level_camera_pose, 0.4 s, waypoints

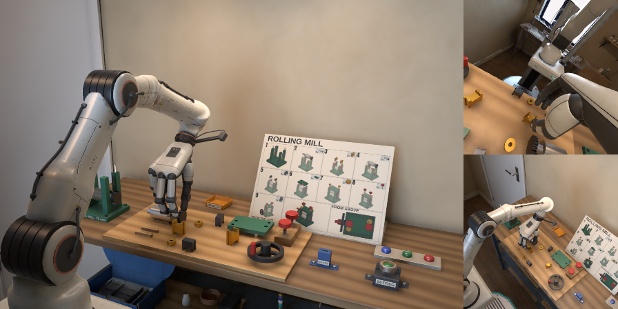R -160 510 1183, 2 100 -6, -49 -4 -87, 36, tips 21 38 177, 34 95 178, 9 95 178, -14 57 94, -30 56 85. Base. Camera 609, 0 28 96, 100 0 0
R460627546502600494451496413036t500500500i500500500m500500500r500500500l500500500 B500500500

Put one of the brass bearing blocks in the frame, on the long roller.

R460630546501600495451496413035r500500499l501500500
